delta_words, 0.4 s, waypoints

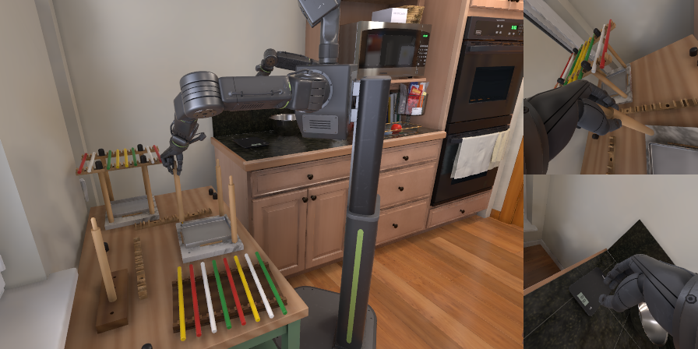R -29 143 1621, 0 100 0, -64 0 76, 18, tips 13 24 104, 20 55 105, 5 55 105, -9 34 55, -18 33 50. L -328 366 1037, 0 100 0, 82 0 -58, 13, tips 12 -26 105, 20 -51 106, 6 -52 105, -9 -36 47, -18 -35 43. Base. Camera 614, -1 35 94, 100 2 0

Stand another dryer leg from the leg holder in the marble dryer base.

R right 0 open 1t500500500i499501501r500500500l500500500 L right 1 down 3 near 1 close 12t502484495i498510497m499506498r500500500l501500500 B500500500
